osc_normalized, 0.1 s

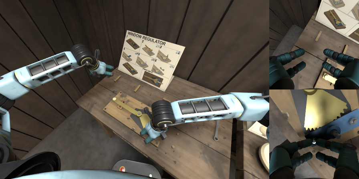R 291 -50 843, 0 0 -100, 61 -79 0, 6, tips 19 -11 108, 19 11 109, -19 11 109, -19 -12 109. L 561 267 945, 49 -4 -87, 6 -99 8, 40, tips 19 28 112, 19 -28 112, -19 -28 112, -19 28 112. Base. Camera 129 14 1369, 62 10 -77, 17 -99 0

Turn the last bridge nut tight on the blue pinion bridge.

[-0.013, 0.026, -0.001, -0.003, -0.001, -0.336, 0.88, 0.000, 0.000, 0.000, 0.000, 0.000, 0.000, 0.000, 0.000, 0.000, 0.000, 0.000, 0.000, -0.002, 0.000, 0.002, 0.000, 0.000, 0.000, 0.28, 0.000, 0.000, 0.000, 0.000, 0.000, 0.000, 0.000, 0.000, 0.000, 0.000, 0.000, 0.000, 0.000, 0.000, 0.000]
